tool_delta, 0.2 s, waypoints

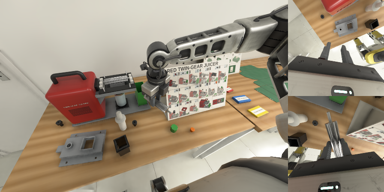R 51 322 289, 6 100 6, 70 -8 71, 30. L -383 154 163, 0 100 0, 91 0 -41, 34. Base. Head -16 45. Camera 511, 0 71 71, 100 0 0

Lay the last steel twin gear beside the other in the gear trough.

R521498452496503477490 L500500500 B500500500
